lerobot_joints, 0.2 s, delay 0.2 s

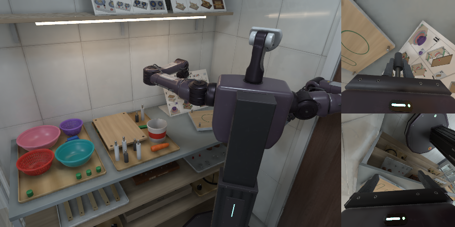R joints 4 102 -5 137 -58 20 63, 342 -229 164, 8 41 -91, -98 17 0, 110. L joints 97 68 -97 94 -69 0 97, 559 360 142, 32 -10 -94, 32 95 0, 23. Torso joints 724. Base. Camera -912 124 823, 86 20 -48, 24 -97 2
{"right_j1.pos": 3.7, "right_j2.pos": 102.3, "right_j3.pos": -4.6, "right_j4.pos": 137.4, "right_j5.pos": -58.1, "right_j6.pos": 20.0, "right_j7.pos": 62.6, "right_grip.pos": 100, "left_j1.pos": 96.6, "left_j2.pos": 68.0, "left_j3.pos": -97.1, "left_j4.pos": 94.0, "left_j5.pos": -69.3, "left_j6.pos": -0.4, "left_j7.pos": 97.2, "left_grip.pos": 21, "t1.pos": 723.5, "forward.pos": 0.0, "left.pos": 0.0, "turn_left.pos": 0.0}

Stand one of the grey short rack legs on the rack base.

{"right_j1.pos": 3.8, "right_j2.pos": 102.2, "right_j3.pos": -4.7, "right_j4.pos": 137.5, "right_j5.pos": -58.1, "right_j6.pos": 20.0, "right_j7.pos": 62.7, "right_grip.pos": 100, "left_j1.pos": 91.2, "left_j2.pos": 62.3, "left_j3.pos": -97.5, "left_j4.pos": 93.8, "left_j5.pos": -64.0, "left_j6.pos": -3.3, "left_j7.pos": 98.4, "left_grip.pos": 0, "t1.pos": 723.6, "forward.pos": 0.0, "left.pos": -0.1, "turn_left.pos": 0.0}
